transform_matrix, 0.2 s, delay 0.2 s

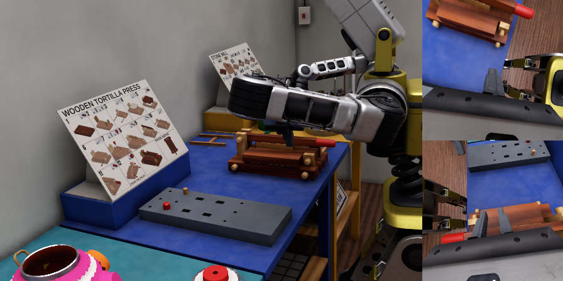R 340 -216 175, 12 69 -71, 99 -8 9, 23. L 299 -19 188, -3 -47 -88, -100 5 1, 0. Base. Camera 41 1215 643, 36 -87 -33, -93 -35 -9
right matrix: -0.007 0.993 0.115 0.340 0.715 -0.076 0.695 -0.216 0.699 0.087 -0.710 0.175; gripper: 0.023
left matrix: -0.041 -0.999 -0.028 0.299 -0.883 0.049 -0.467 -0.019 0.467 0.005 -0.884 0.188; gripper: 0.000
base: 0.000 0.000 0.000

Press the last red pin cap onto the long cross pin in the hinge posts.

right matrix: -0.386 0.898 0.214 0.404 0.725 0.151 0.672 -0.123 0.571 0.414 -0.709 0.184
left matrix: 0.001 -1.000 0.001 0.308 -0.938 -0.001 -0.347 0.042 0.347 -0.001 -0.938 0.233
